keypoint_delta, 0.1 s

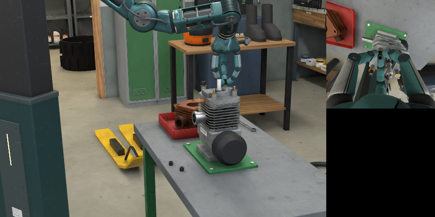R 198 406 1610, 0 100 0, 2 0 -100, 11, tips 0 -16 153, 11 6 153, -11 7 153. Base. Camera 664, -1 30 95, 100 3 0

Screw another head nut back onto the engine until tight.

R500500501509500486491500512t500511495i483490489m518490489 B500500500
